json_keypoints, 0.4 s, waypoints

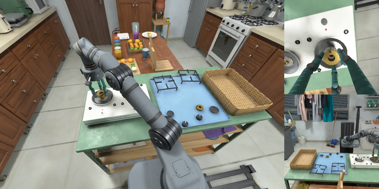R 586 323 113, 0 0 -100, -52 85 0, 57. Base. Head -10 47. Camera 19 155 667, 67 -12 -73, -17 -98 0
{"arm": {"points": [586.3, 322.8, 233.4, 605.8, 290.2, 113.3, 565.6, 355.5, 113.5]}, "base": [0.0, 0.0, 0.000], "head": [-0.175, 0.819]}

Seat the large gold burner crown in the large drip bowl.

{"arm": {"points": [585.7, 322.3, 231.5, 604.2, 291.9, 111.5, 566.4, 352.9, 111.6]}, "base": [0.0, 0.1, 0.000]}
